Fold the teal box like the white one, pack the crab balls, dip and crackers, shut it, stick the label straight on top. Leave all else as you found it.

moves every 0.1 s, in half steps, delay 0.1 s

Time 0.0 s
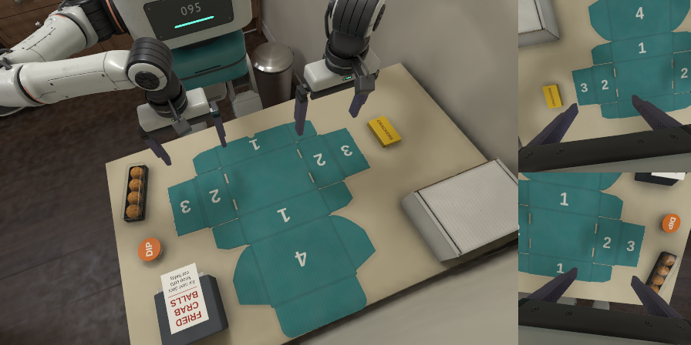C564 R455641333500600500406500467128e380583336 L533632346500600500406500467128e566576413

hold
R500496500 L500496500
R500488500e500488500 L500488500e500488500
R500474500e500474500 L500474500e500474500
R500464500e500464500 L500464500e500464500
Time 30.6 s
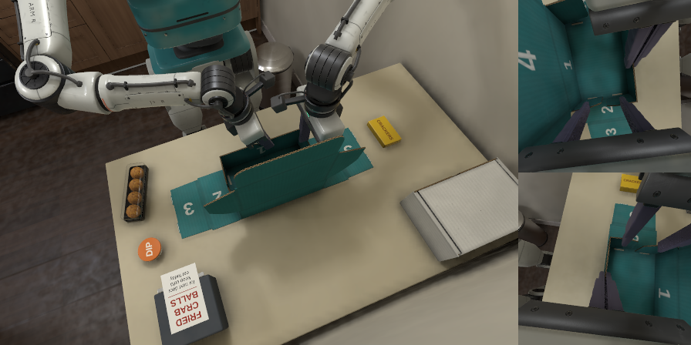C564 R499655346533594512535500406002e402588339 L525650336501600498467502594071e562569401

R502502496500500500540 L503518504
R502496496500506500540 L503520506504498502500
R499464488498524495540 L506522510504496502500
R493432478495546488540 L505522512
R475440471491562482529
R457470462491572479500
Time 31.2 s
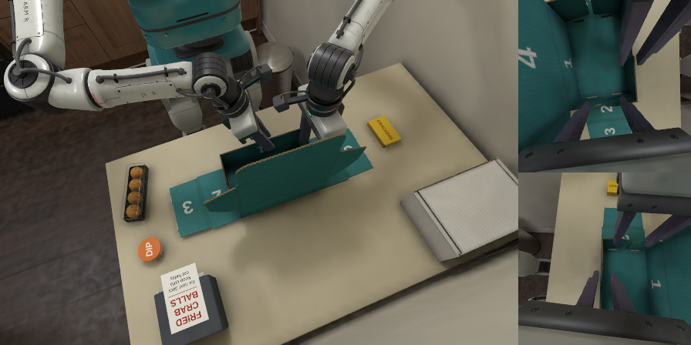C564 R498646343540592500512495401042e394585337 L526650336500600498466502594071e563569402

R447484454491578477500
R442490452491580477500
R438492450491580479500
R439494448489580478500
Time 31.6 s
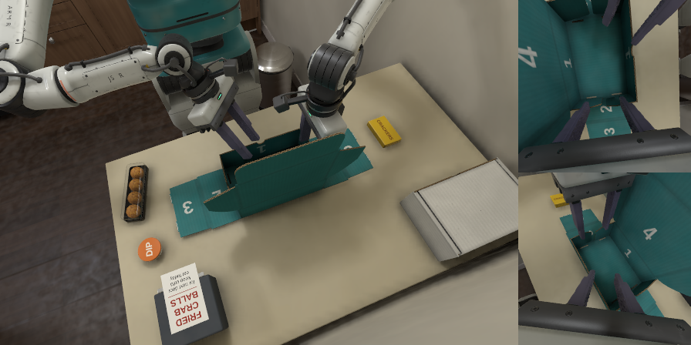C564 R485642334545583468454491412046e381592340 L526650337500600499465501594071e563569402

R448506444490580477500
R461522441490578477500e515548524
R476540442490562484500
R490556450494542490500
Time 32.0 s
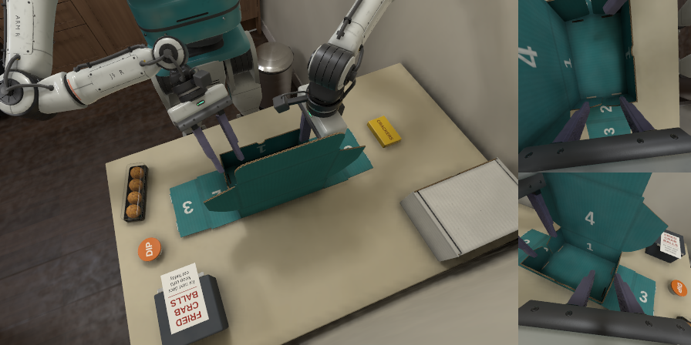C564 R475645322531573439412498452046e382602345 L526650337500600499465501594071e563569401

R502572458497522494500
R510576464499508497460
R509560473500500500460e507512508
R508536484500498500460e504502502
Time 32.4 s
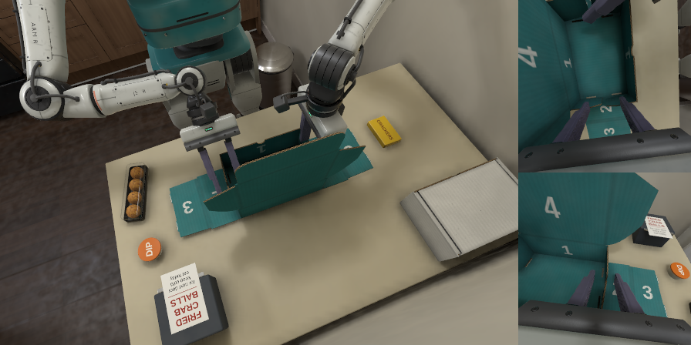C564 R475660313524571433406500466046e385607348 L526650337500600499465501594071e563569401

R505516494
R503508499500500500460
R500508500
R500510500 L503518508
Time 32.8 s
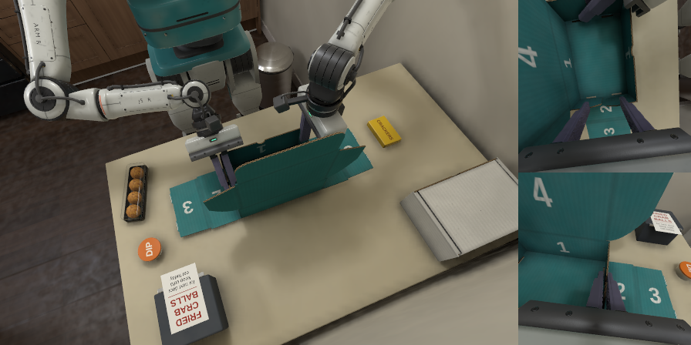C564 R476663312524570433406500466003e385608349 L526650337500600499465501594071e563569401

R501508498 L501494507
L504468509501496498460
L528456519498478499460
L555466533500458500460
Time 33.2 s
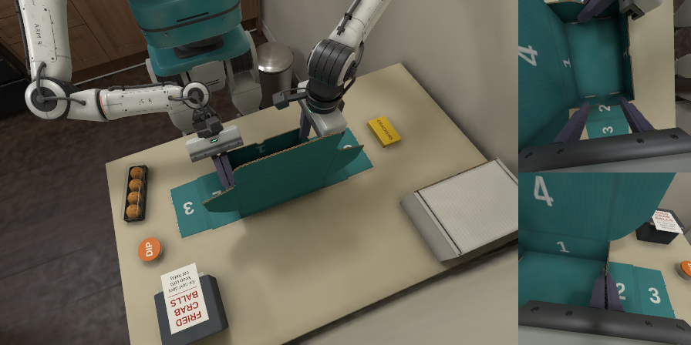C564 R476664312525570433406500465002e385608349 L527645339500600500462501593070e565567404

L570488534502444501460
L571504524502434501462
L571518515500428500500e520502535
L572524509500428500500e515504528
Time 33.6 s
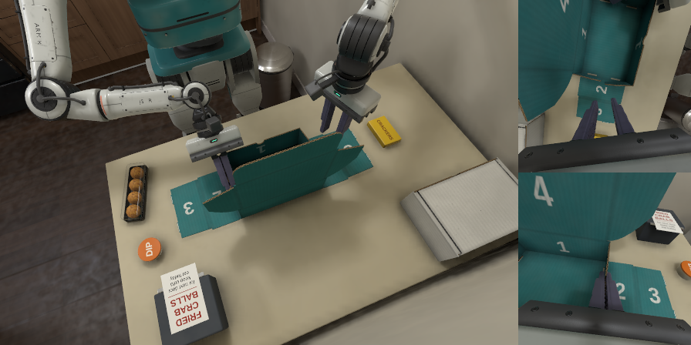C564 R476664312525570433406500465002e385608349 L541643345500600500426500567011e572566414

L573528502500428500500e509508521
L573534495500428500500e505510512
L572538488500428500500
L571542485500428500500
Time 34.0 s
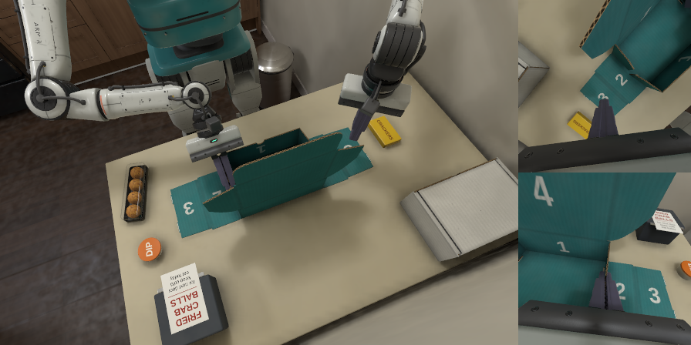C564 R476664312525570433406500465002e385608349 L558650345500600500402500518000e573569417

L571542485501428498500
L566540487501434498500
L539524491498460499500
L513508496498486499500
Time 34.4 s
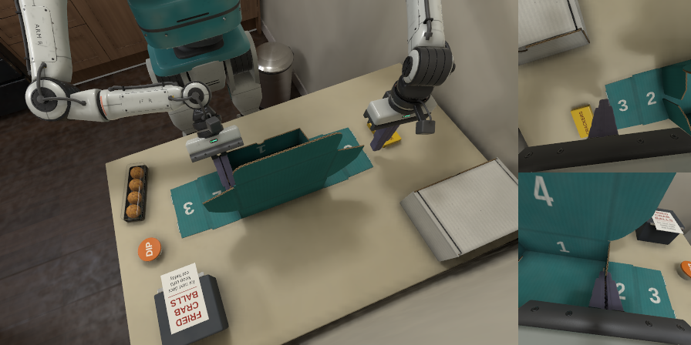C564 R476664311525570433406500466002e385608349 L572659342500600501405500468000e571573415

L503500499
hold
L500506500
L501530498
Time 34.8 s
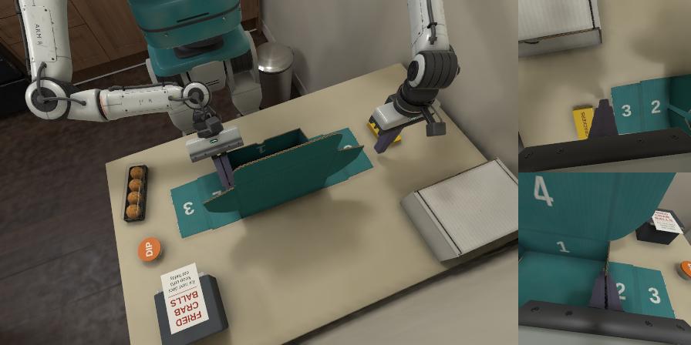C564 R476664311525570433406500466002e385608349 L572659342500600500406500465000e571573415

L499554497500502500500
L496546498
L495524497
L491508495
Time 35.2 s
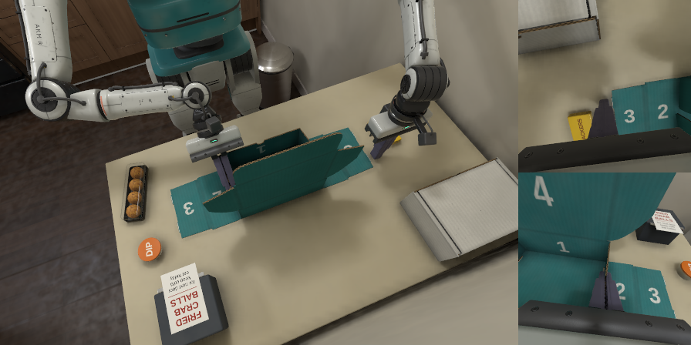C564 R476664311525570433406500466002e385608349 L572667342500600500406500466000e570577413

L487504495e497494492
L487500495
L489498494
L495490497
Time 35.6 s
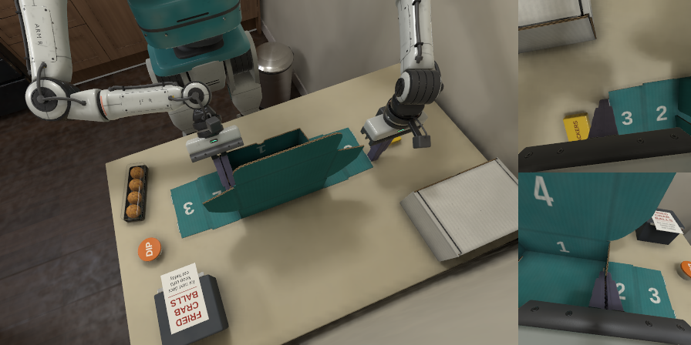C564 R476664311525570433406500466002e385608349 L570668341500600500406500466000e569576413

L495480497
L490470497500500504500
L485464494497500510500
L478460491494502515500
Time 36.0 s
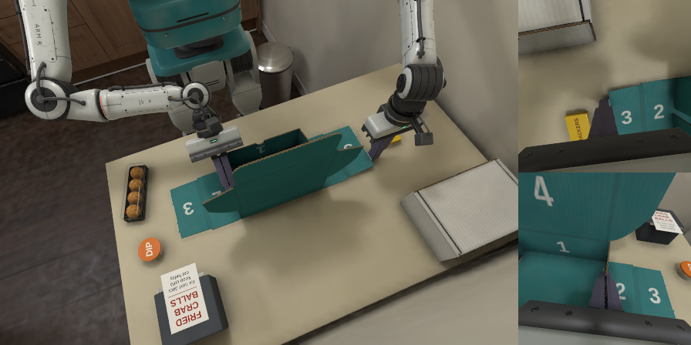C564 R476664311525570433406500465002e385608349 L570663341499600500406499465000e570574414

R502506501502500501500 L470460489492502519500
L458462485492500523500
L458470485492500523500
L502496501498502508500
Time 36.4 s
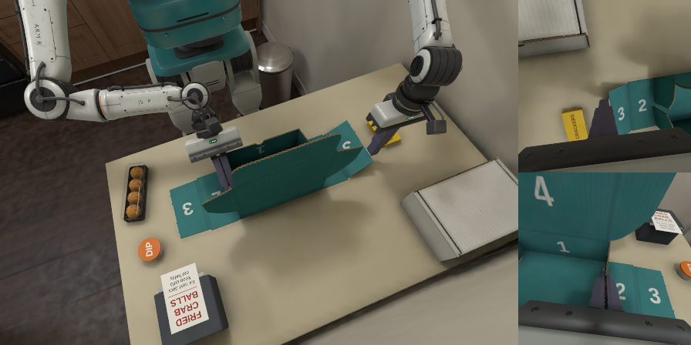C564 R475664311525570433406500465002e384608349 L564654339486599494407485466000e572573416

L549526519505502491500
L552560521506500485500
L530578511505500487500e489522487
L502556501503500495500
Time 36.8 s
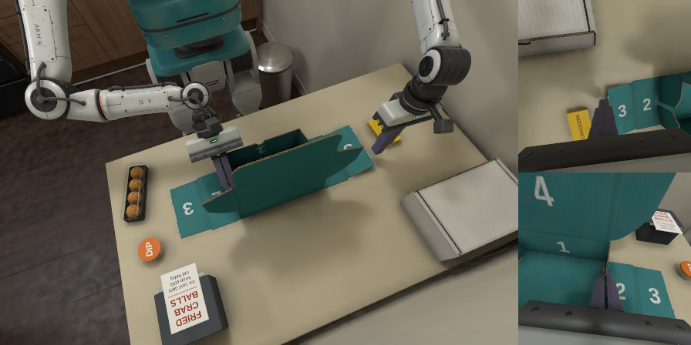C564 R476664311525570433406500466002e385608349 L571663342491600497406491466000e571576415

L488518494499500502500
L483496493495500509500
L485486494494500515500
L481476492490498519500
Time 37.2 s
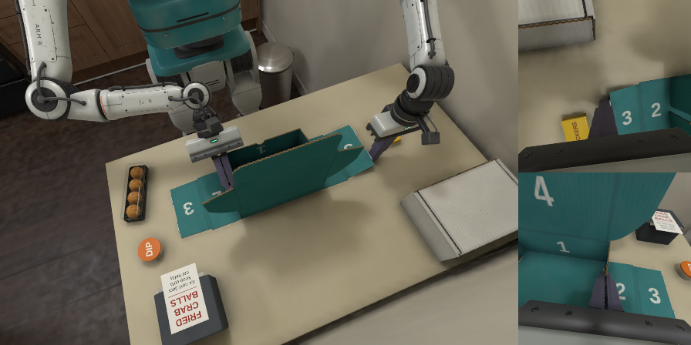C564 R476664311525570433406500466002e385608349 L569666341488599496407487466000e571577416

L472472490483498523500
L462476487480498526500
L452482484482498526500
L447486481480496526500
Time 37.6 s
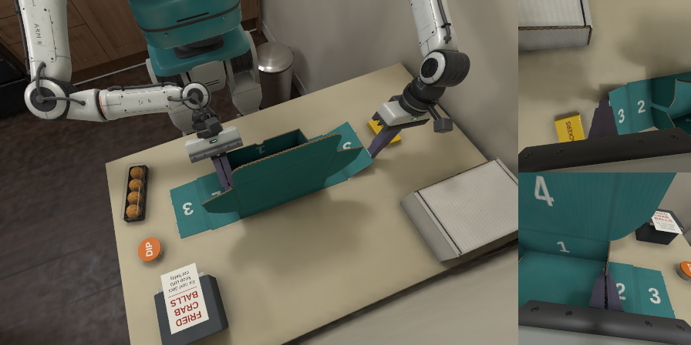C564 R475664311525570433406500465002e384608349 L564660339472595483411468467000e574578423

L459486483477494522500
L472492490484496514500
hold
hold
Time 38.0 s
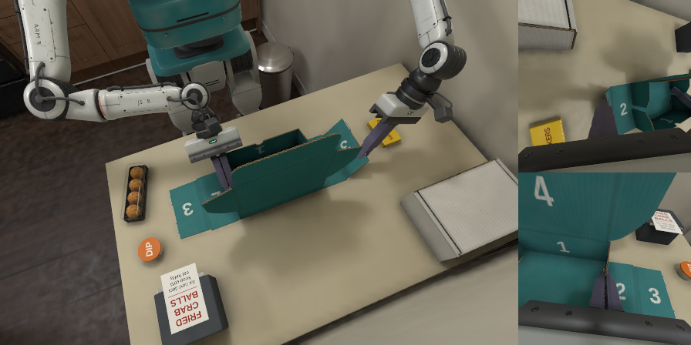C564 R475664311525570433406500465002e384608349 L558657337461588472417453469000e575580428

hold
L505504503498502508500
L518500509501504516500
L531496514501504519500
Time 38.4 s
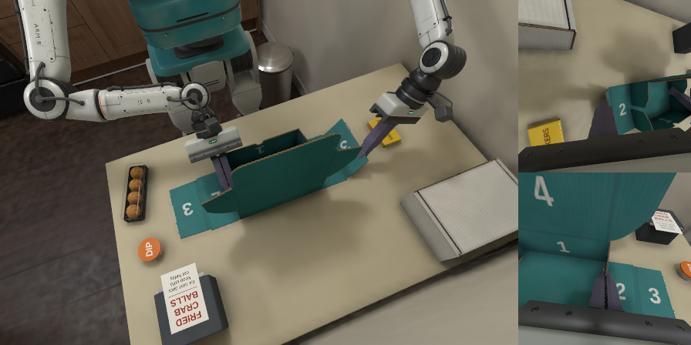C564 R475664311525570433406500465002e384608349 L559657337458586471419450470000e575581427

L536494514502506517500
L539494516506506510500
L541492517508506502500
L544490519513506489500
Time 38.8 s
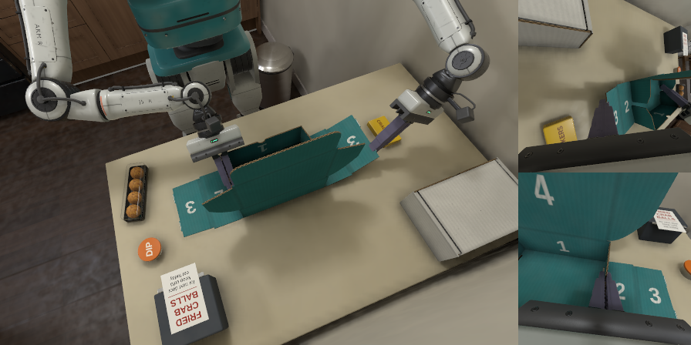C564 R478664312527570435406504465002e385609349 L566656340448582475423442472000e573582423

L547492518519506476500e498468478
L536496512518502469500e503464486
L512506504514502469500
L504506502508502480500
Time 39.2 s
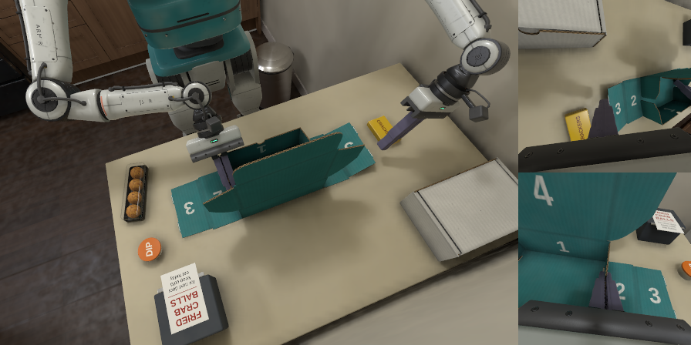C564 R476664311525570433406500465002e385608349 L573655342459590485416457468000e573578421

hold
L501500498
hold
hold
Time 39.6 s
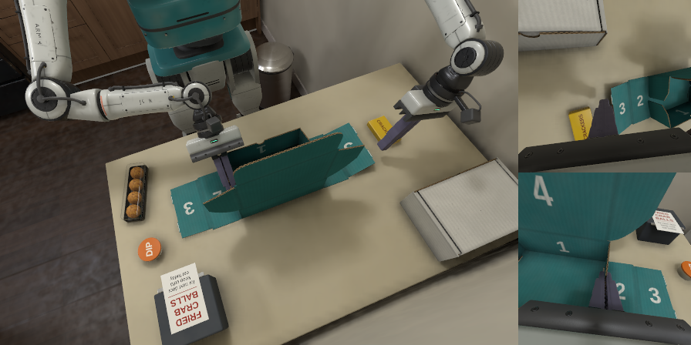C564 R476664311525570433406500465002e385608349 L573656343468594489412466468000e573576420

L496528498506498480500
L492552498512498464500
L488550496514500464500
L489538494509500473500
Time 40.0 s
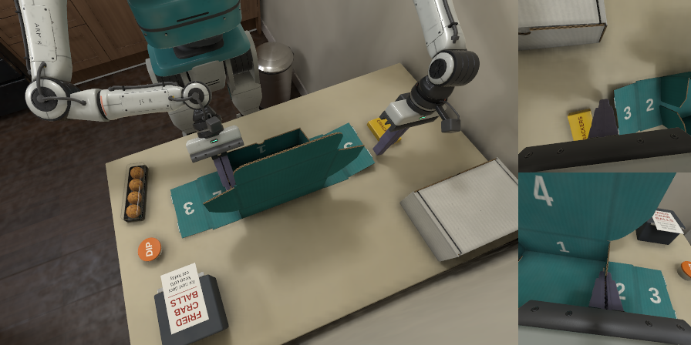C564 R476664311525570433406500465002e385608349 L572664342487599495407486465000e572576417

L488524496
L488510498500500500500
L487496495497500510500
L486486493492500519500
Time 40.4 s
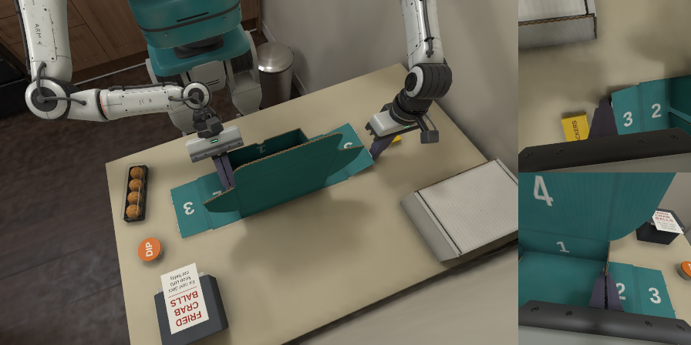C564 R476664311525570433406500465002e385608349 L569667341490599496407489465000e571577416

L481478492487500525500
L473472491483498527500
L465476489483498525500
L458482485482498522500
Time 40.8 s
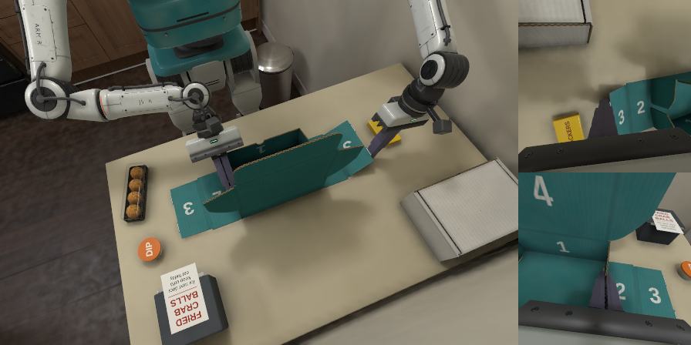C564 R476664311525570433406500465002e385608349 L564661339472595485411468467000e573578422

L456484484480496521500e512504533
L461486484479494518500e512500538
L478492491486496509500e508502524
L492498498
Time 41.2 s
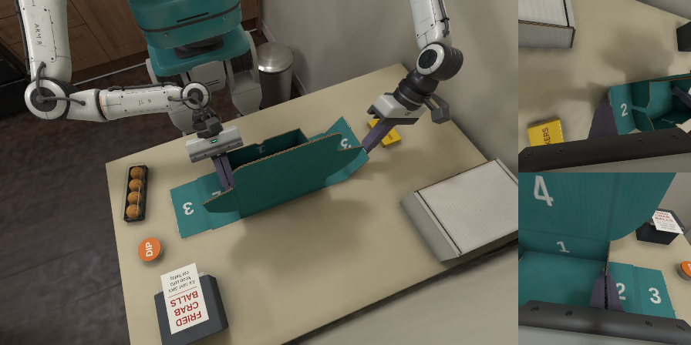C564 R476664311525570433406500465002e385608349 L557658337462588471417454469000e575579428

L498500499
hold
L499498497497498501500
L493482496487492500500
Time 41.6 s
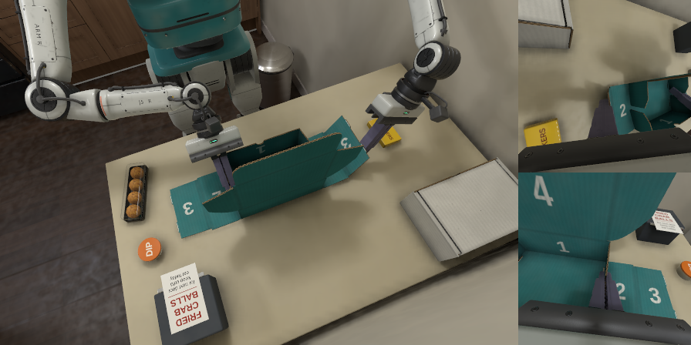C564 R476664311525570433406500465002e385608349 L556658336462587470417453469000e576579429

L483466493474486498500
L470450489470482493500
L456442484469482490520
L448444479469482490500
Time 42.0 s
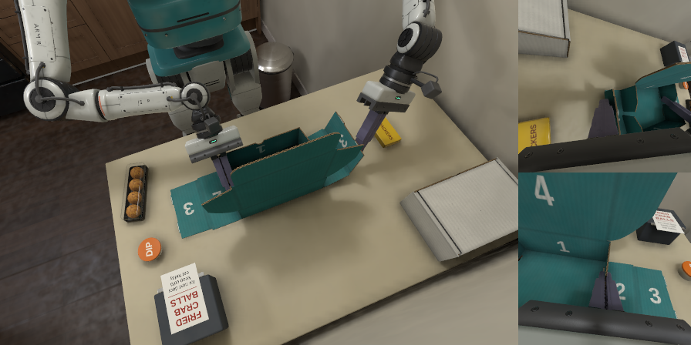C564 R476664311527570434406503465002e383608349 L551648334472581448418451469000e579575442

R499506502 L445458480471484491540
L441478478472486492540
L440496477475486491535
L434504475477486492500
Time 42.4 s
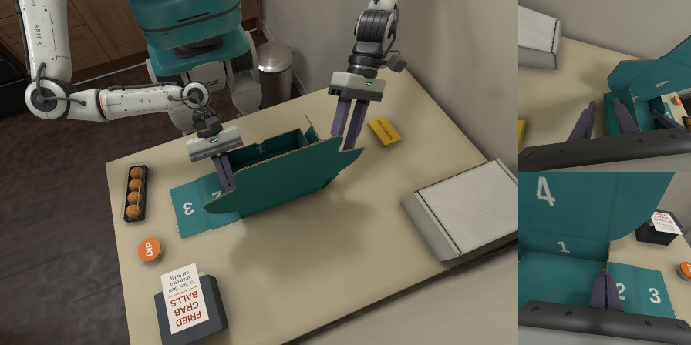C564 R476663311525570433406500465002e385608349 L538643330484569430418451470058e579577444

L433512474479486493496
L453526478485488485500
L479538484491492475500
L491544486497494467500
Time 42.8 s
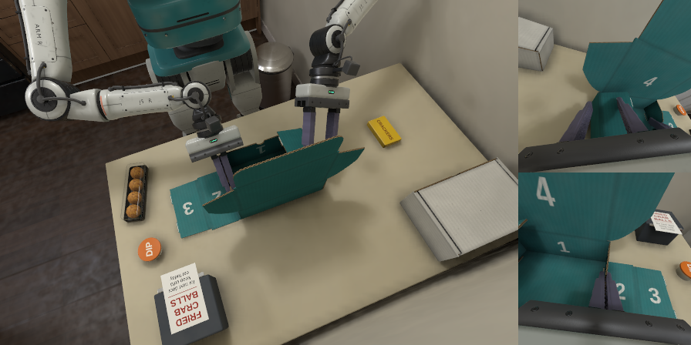C564 R476663311525570433406500466002e385608349 L527647325498561421416456469054e574591437

L495546488502494462495
L500544491505496460500
L502546496509498462496
L504546500515500467500
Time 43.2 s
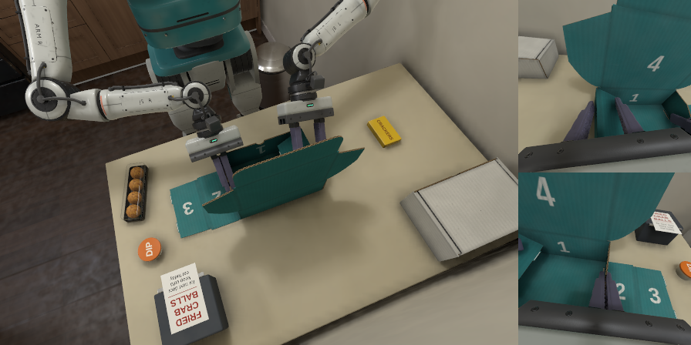C564 R476663311525569432406500466002e385608349 L526655324517560422408482466046e567600428

L504548502519502472497
L505540503517500480500
L505530503512500490490
L512516504505500498460
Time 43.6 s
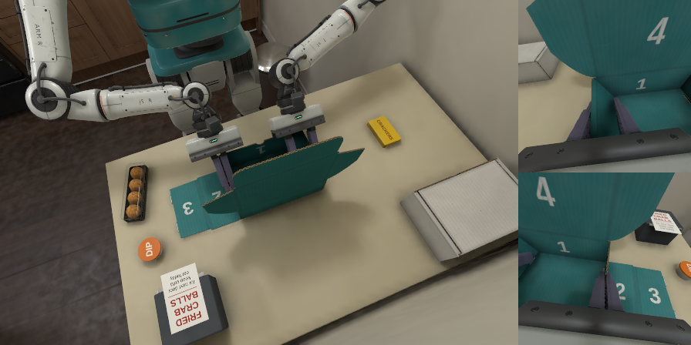C564 R475663311525569432406500466002e385608349 L527663324527565428406500465034e563602422

L513508505504500502490
L515508506503500499490e508488502
L511506506503498499495e505490498
L512506504e504496502
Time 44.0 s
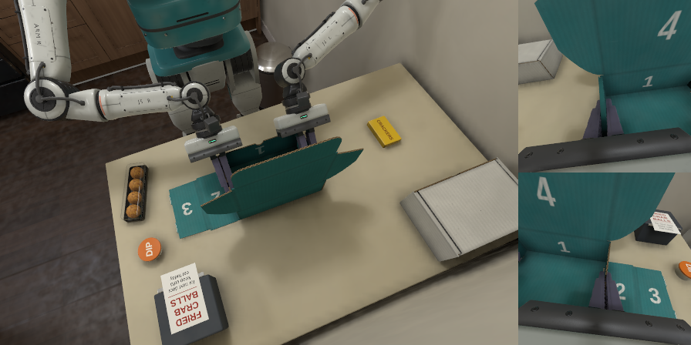C564 R476663311525569432406500466002e385608349 L530664326526566429406500466022e565600424

L509498500501498498477
hold
hold
L505500498500498500500
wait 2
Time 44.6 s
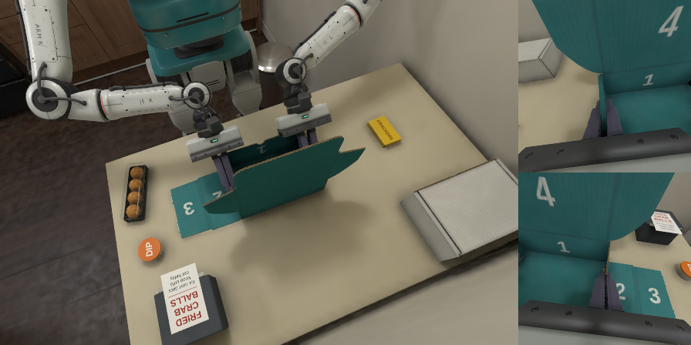C564 R476663311525569432406500466002e385608349 L531664326526566429406500466008e565600424

L508488484485500494509
L511480474473502491500
L511486474473500491500
L511498483
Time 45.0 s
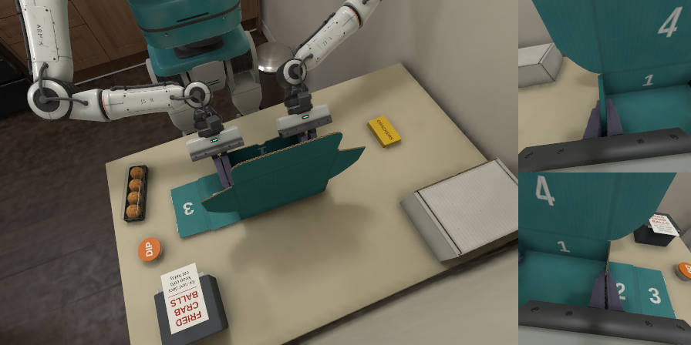C564 R476663311524568431405500467002e386609349 L531662323526559424405500468010e565601425

L509510491487498495509
L507518495
L508524497
L508530497
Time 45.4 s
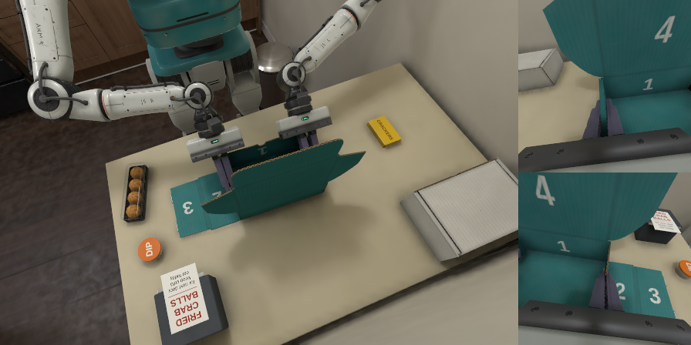C564 R476664311523570433405500468002e386608349 L531662322526557422405499468010e564602426

hold
hold
L509526496491496495500
hold
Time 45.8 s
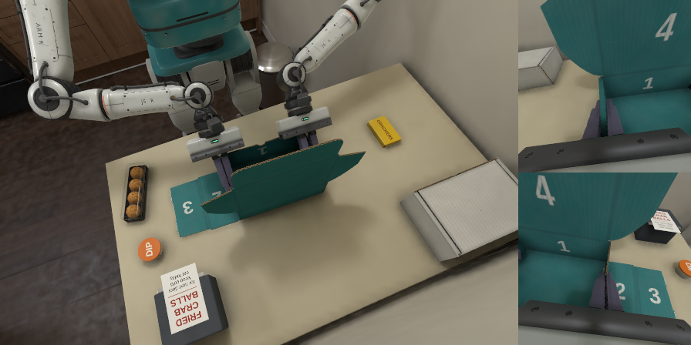C564 R476664311523570433405500468002e386608349 L531663323526558423405499468010e564602426

hold
R501502498500500500500
hold
hold
hold
R502504496500500500500
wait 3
R502504496500500500528 L509524496491496495490
L510522498493496496500
R502496501500498500500 L510518498495496497500
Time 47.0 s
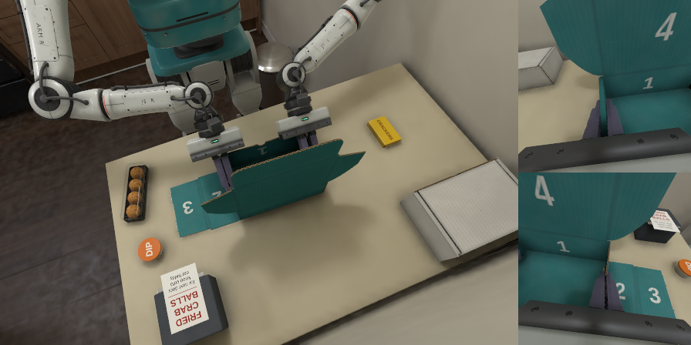C564 R476664311522570433405500469002e386609349 L531663323526558423405500468010e564602426

R498464517500494500500 L509514500496496498500
R491426534502494501483 L507512499498496499500
R482416531504500502500e487472482
R472426515510502503500e486466479 L504510500
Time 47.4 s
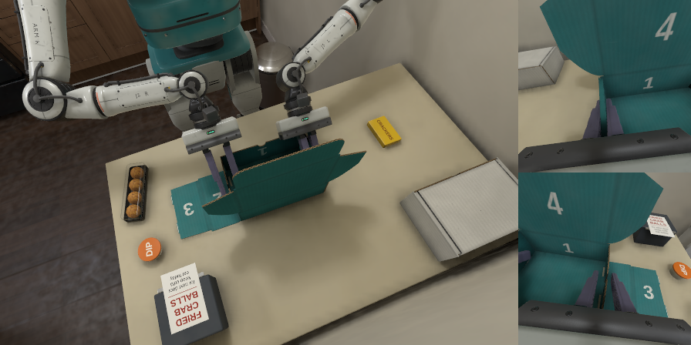C564 R474653316524571434406500466030e384605347 L531663323527558423406500467009e564603426

R448458482524502510500e464460479
R424490451537502515500e441454483
R414506437544500516500
R414514437546500515500
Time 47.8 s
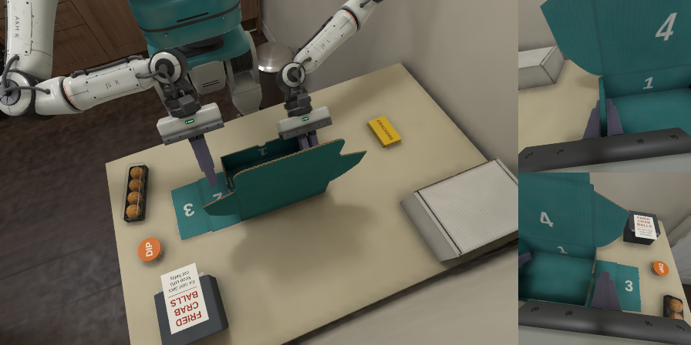C564 R461646310517585449406499467000e373596343 L531663323527558423406500466009e564602426

R418530441548500516500
R423544444548500516500
R428552449545500517500
R435552452542500515500
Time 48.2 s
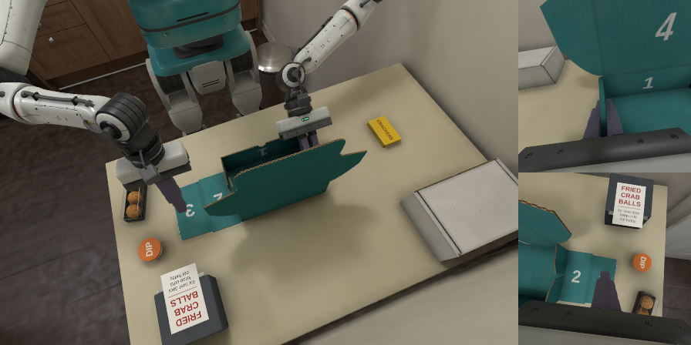C564 R445652299508597479406500467000e371591342 L532663323527558423406500466009e564603426

R456538468528500510500
R481516485511500506500
hold
hold
